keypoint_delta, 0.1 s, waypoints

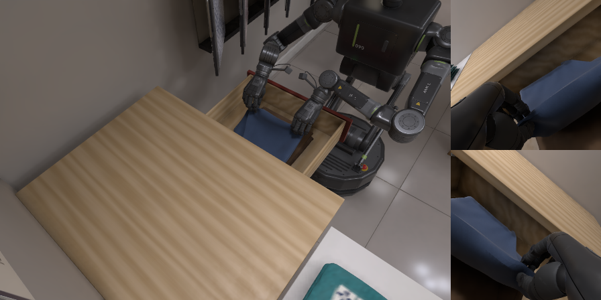R 71 972 914, -6 98 -18, -56 -18 -81, 2, tips 17 43 122, 21 60 126, 4 60 125, -13 53 122, -28 55 109. L 229 973 790, -16 98 -9, 66 18 73, 1, tips 17 -45 121, 20 -62 125, 4 -59 124, -12 -56 122, -28 -58 109. Base. Camera 1110, -5 81 58, 100 6 0

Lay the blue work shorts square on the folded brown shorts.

R508509510496500495501502502t502523489i498482492m500492496r500500500l500500500 L509509511495500495501501501t501483491i500516494m501506497r500501500l500499500 B500500500
